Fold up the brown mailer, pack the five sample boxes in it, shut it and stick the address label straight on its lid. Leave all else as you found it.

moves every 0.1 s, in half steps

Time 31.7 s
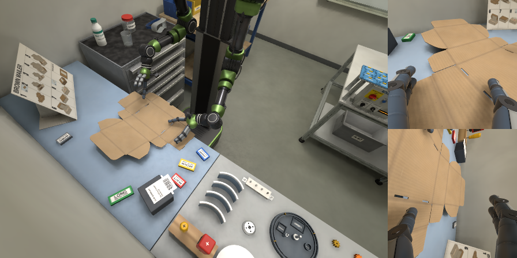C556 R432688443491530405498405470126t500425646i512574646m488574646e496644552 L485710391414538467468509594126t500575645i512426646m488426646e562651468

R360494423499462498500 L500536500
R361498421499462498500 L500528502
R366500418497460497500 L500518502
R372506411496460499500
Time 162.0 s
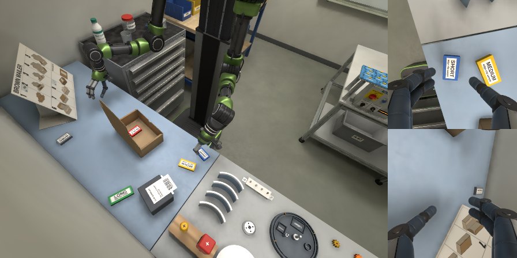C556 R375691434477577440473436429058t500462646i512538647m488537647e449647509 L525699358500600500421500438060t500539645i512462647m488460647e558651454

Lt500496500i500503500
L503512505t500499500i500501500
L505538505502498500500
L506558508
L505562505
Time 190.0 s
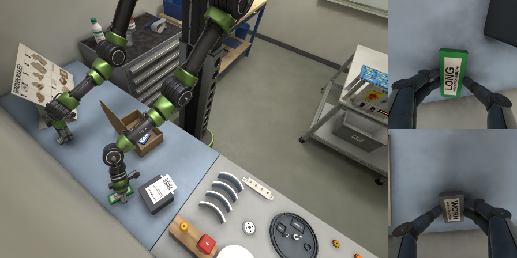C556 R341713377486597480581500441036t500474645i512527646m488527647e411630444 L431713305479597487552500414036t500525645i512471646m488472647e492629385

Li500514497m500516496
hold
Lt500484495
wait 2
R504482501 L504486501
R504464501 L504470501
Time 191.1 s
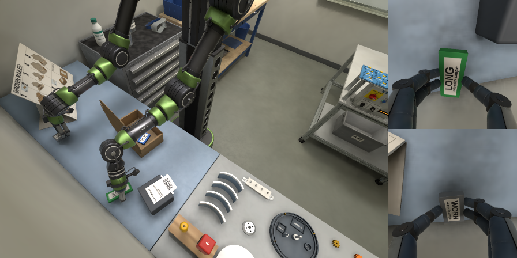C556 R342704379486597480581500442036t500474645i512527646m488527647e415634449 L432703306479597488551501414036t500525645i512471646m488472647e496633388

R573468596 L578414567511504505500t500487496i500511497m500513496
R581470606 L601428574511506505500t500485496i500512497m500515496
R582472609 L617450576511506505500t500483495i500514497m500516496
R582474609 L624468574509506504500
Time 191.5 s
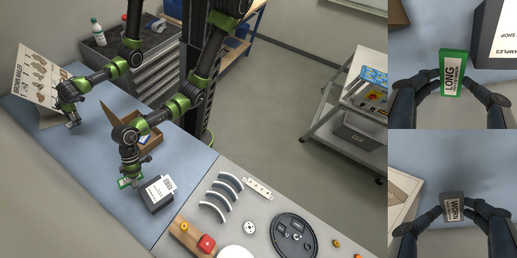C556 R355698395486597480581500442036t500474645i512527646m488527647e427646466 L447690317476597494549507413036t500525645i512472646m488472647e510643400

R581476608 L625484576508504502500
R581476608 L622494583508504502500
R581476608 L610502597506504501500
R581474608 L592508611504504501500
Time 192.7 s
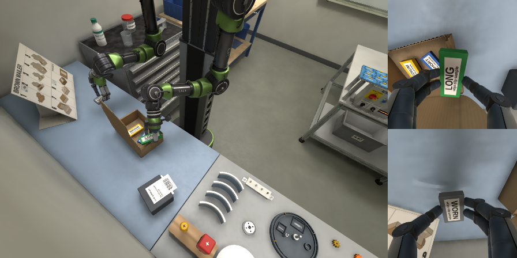C556 R382690431486597481581500442036t500474645i512527646m488527647e452651501 L456690370477597493544504410036t500525645i512472646m488472647e537651429

L421538563490502498500
L458566535
L486578513
L500574502
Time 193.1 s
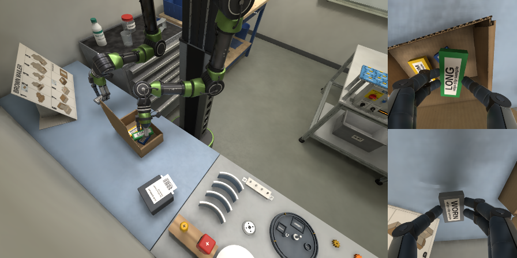C556 R382690431486597480581500442036t500474645i512527646m488527647e452651501 L446699378478597489543499410036t500525645i512472646m488472647e533651427

L502558500
Rt500515496i500485496 L502544500
L501526502
hold
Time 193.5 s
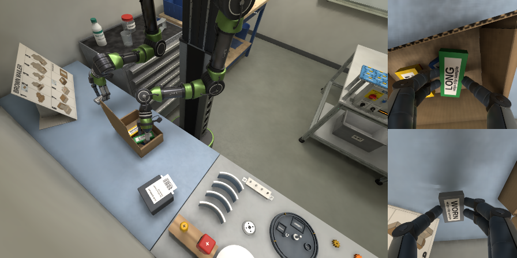C556 R382690431486597481581500442036t500474645i512527646m488527647e452651501 L446708378478597489543500410036t500525645i512472646m488472647e533651427

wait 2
L502498500t500488496i500510497m500512497
L500498500t500496499i500504499m500504499
L500496500t500501500i500499500m500499500
L498496500t500502500i500498500m500498500
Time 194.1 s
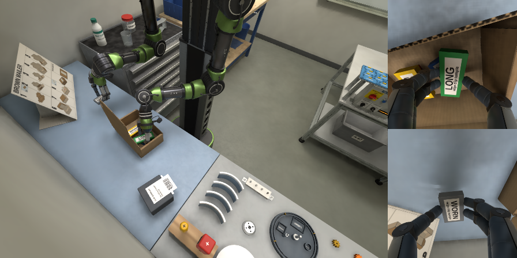C556 R382690431486597481581500442036t500474645i512527646m488526647e452651501 L446708378478597489543500410038t500526645i512471646m488472647e533651427

L500494500t500503500i500497500m500497500
R509498498499498498500 L498486500t500504500i500496500m500496500
R541496475489490493500 L498464500t500511500i500491500m500492500
R580494450482480489500 L499438498t500509500i500494500m500494500
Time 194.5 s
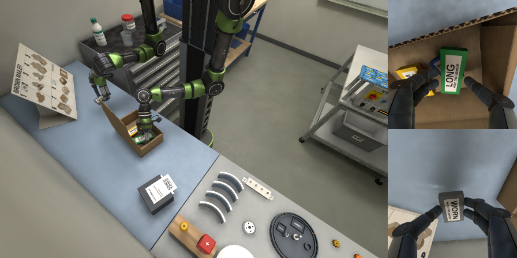C556 R383690430487597479582498443036t500473645i512527646m488526647e452651502 L446706377478597489543500410047t500531645i512467647m488467647e533651427

R610492430480476489500 L500416498
R622492421485476492500 L507410496504498499500
R626494416493480496500 L533430481518490500500
R625498411500484502500 L562460464534480502500
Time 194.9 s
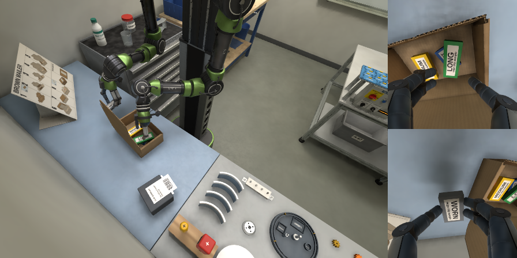C556 R402689417495595469588490454036t500473645i512527646m488526647e451651505 L447692376478597492544502410057t500538645i512463646m488463647e531651426

R622504406507490504500 L584486451547472503500
R619508402511494507500 L593504447552468505500
R616510397513496507500i500484495 L595518449554466505500
R609514399513498507500 L591528456552468507500
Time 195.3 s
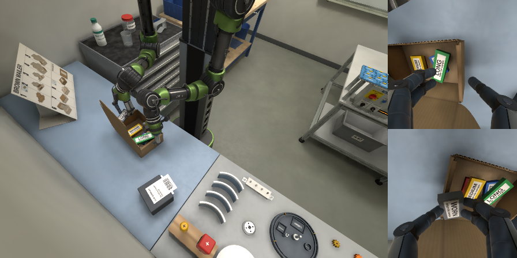C556 R422690400492596474591496458030t500476644i512526646m488522646e447652492 L461692368475595516558528424057t500538645i512463646m488463647e532651425

R577534428t500514496i500484495m500490497 L564522473536478505500
R542556463 L534512486520488503500
R515562491502500500500
R501554502
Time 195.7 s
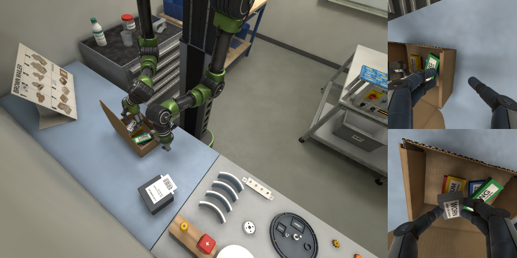C556 R431698391490597478591500458030t500476644i512526646m488522646e447651482 L469695364470591529565541436057t500538645i512463646m488463647e531651423

R499542504
R500532502
R500520502
hold
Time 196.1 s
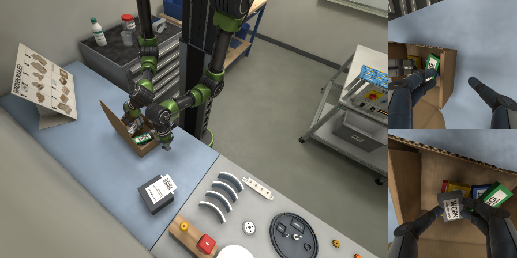C556 R431703391490597478591500458030t500476645i512525646m488522645e447651482 L469695365470591528565541436057t500538645i512463646m488463647e531651423

R500506502
hold
hold
hold
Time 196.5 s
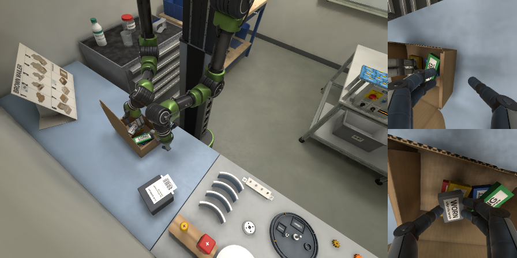C556 R431704391490597478591500458031t500476645i512526646m488522645e447651482 L469695365470591528565541436057t500538645i512463646m488463647e531651423

hold
hold
L500500502
hold
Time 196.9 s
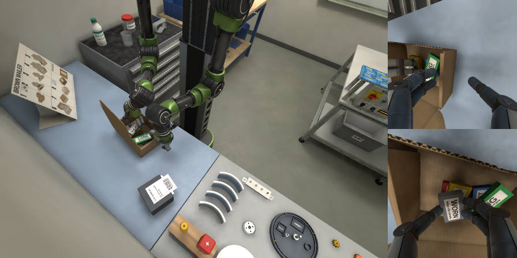C556 R431704391490597477591500458032t500475645i512526647m488523645e447651482 L469695365470591528565541436057t500538645i512463646m488463647e531651423

hold
Rt500508498i500491498m500494499 L500508502
R499502504t500501500i500499500m500499500 L501516502
R500500502t500499500i500501500m500501500 L501522502500500498500
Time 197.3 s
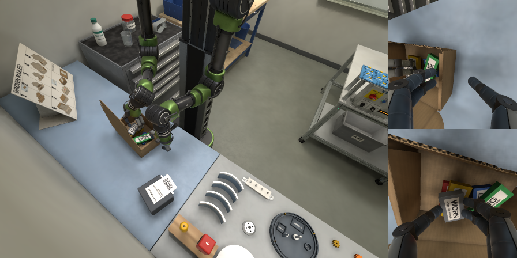C556 R431704391490597477591500458034t500474645i512527647m488523646e447651482 L469696365470591528565541436057t500538645i512463646m488463647e531651423

R500498502t500498500i500502500m500503500 L501524504
R498480501500498500500t500497499i500503499m500504500 L501524504
R497458503t500492500i500507500m500510501 L501524504
R497434503t500490500i500509499m500512501 L501516504
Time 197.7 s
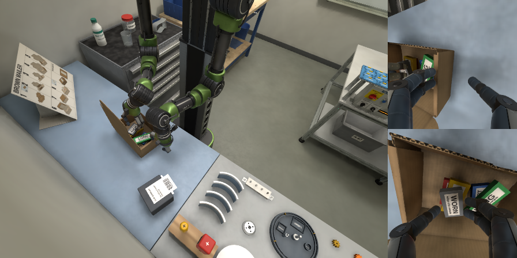C556 R431701391491597478591499459042t500470645i512531647m488527646e447651482 L469700365471591529565541436058t500538645i512462646m488462647e532651424

R499414504502496500500i500506500 Li500501500
R498390501505478505500
R494366499508458510500 Li500503500m500503500
R492350500511442515500
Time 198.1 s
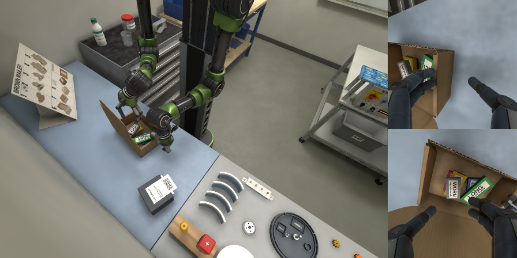C556 R430681391491597479596503473057t500462645i512537647m488536646e447651481 L469700365470591529565542436059t500538645i512461646m488461646e532651423

R490344500512434517500 Li500504501
R486342499515430516500 Li500504501m500504501
R483342496515426516500
R474348487517418514500 Li500505501m500504501
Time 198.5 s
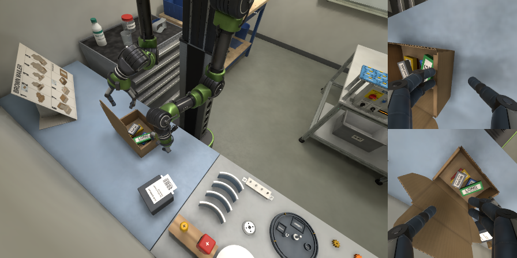C556 R428655390490598483598512514057t500462645i512537647m488536646e448650476 L469700365470591529565542436059t500538645i512461646m488461646e532651423

R463364476519410515500
R441406455521404513500 Li500505501m500505501
R425450438519408513500
R438482450514434510500 Li500506500
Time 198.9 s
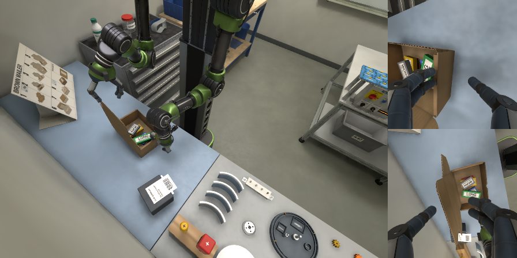C556 R419640383491599490576514564058t500462645i512537647m488536646e444647463 L469700365470591529565542436059t500538645i512461647m488462647e532651423

R464496471 Lm500505500
Li500506500
Li500506500m500506500
hold
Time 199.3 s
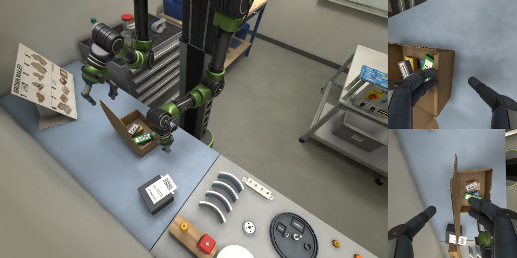C556 R416640380490599490569514571058t500462645i512537647m488536646e442646461 L469700365470591529565542436058t500538645i512462647m488463647e532651424

Li500506500
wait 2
R500502502
Li500506500
hold
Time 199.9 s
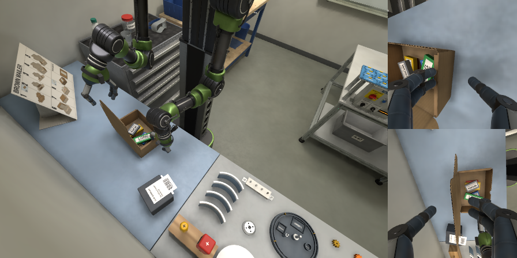C556 R416640380490599490569514571058t500462645i512537647m488536646e442646461 L469700365470591529565542436058t500538645i512462647m488463647e532651424

hold
R499520498500498498500 Li500507500
R497542495
R495558495
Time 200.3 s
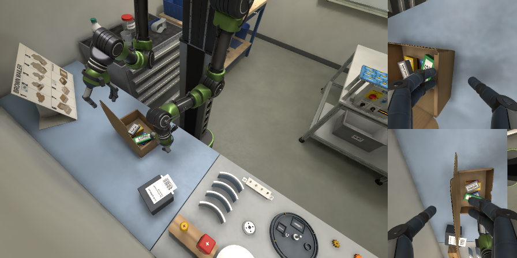C556 R415643380491599491569513571058t500462645i512537647m488536646e442646462 L469700365470591529565542436058t500538645i512463646m488463647e532651424

R495558495
R497542497
hold
R500508500
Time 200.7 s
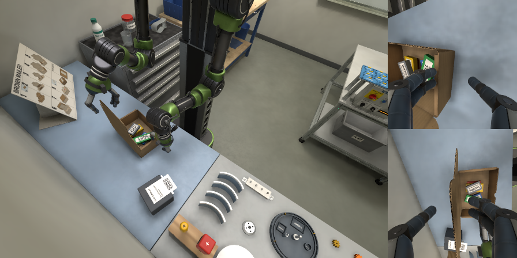C556 R415651379491599491569513571058t500462645i512537647m488536646e442648466 L469700365470591529565542436057t500538645i512463646m488463647e532651423

hold
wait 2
Rt500505500i500495500m500495500
hold
Ri500495500
